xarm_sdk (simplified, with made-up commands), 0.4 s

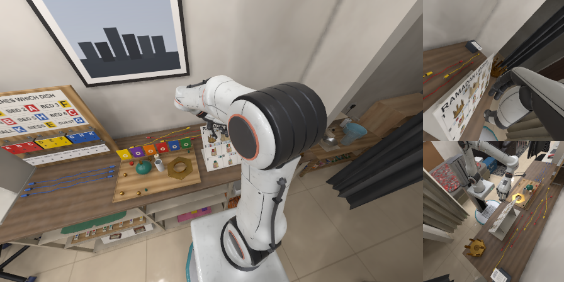R 519 -50 1057, -8 -9 -99, 7 -99 8, 40, tips 22 36 176, 34 97 178, 9 97 178, -14 57 94, -30 56 84. Base. Head -15 48. Camera 17 136 1596, 65 -17 -74, -26 -97 0
arm.set_servo_cartesian([519.1, -50.1, 1057.0, 175.2, 5.1, 3.8])
arm.set_gripper_position(249)
arm.move_thumb(21.5, 35.6, 176.4)
arm.move_index(33.6, 96.8, 177.9)
arm.move_middle(8.9, 96.9, 177.6)
arm.move_ring(-13.9, 57.0, 93.9)
arm.move_little(-29.8, 55.8, 84.4)
base.move(0.0, 0.0, 0.0)
head.move(-14.9, 47.9)

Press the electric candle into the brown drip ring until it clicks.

arm.set_servo_cartesian([538.2, 70.9, 1055.9, 176.1, 5.3, 7.8])
arm.move_thumb(21.7, 35.6, 176.4)
arm.move_index(33.6, 96.5, 178.2)
arm.move_ring(-14.0, 57.2, 93.4)
arm.move_little(-29.3, 55.6, 83.8)
head.move(-15.0, 47.9)
